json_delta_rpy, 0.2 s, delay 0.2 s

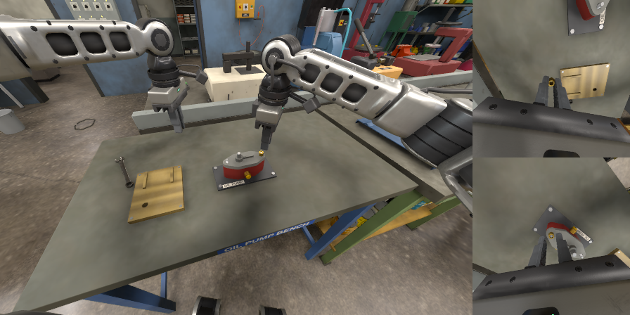R 482 -34 119, 0 0 -100, -96 27 0, 20. L 499 221 141, 0 0 -100, -100 -3 0, 11. Base. Head 7 43. Camera 122 10 392, 72 8 -69, 11 -99 0

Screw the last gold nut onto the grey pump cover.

{"right": {"position": {"x": -20.4, "y": -42.1, "z": 1.5}}, "left": {"position": {"x": -15.5, "y": -41.7, "z": -3.6}, "rotation": {"roll": -0.2, "pitch": -0.1, "yaw": -0.3}, "grip": 0.00}}
